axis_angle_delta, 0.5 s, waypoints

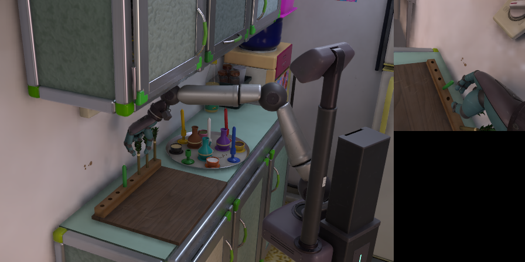R 510 437 178, 0 0 -100, 44 90 0, 29, tips 15 25 124, 24 69 125, 6 69 126, -10 41 66, -21 39 60. Base. Camera -867 1236 976, 72 -55 -41, -60 -80 3

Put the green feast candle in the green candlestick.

position: 1.0 5.8 -1.6; rotation: -0.06 -0.04 1.00 0.7; gripper: 2.9; thumb: 0.0 0.0 0.0; index: 0.0 0.0 0.0; middle: 0.0 0.0 0.0; ring: 0.0 0.0 0.0; little: 0.0 0.0 0.0
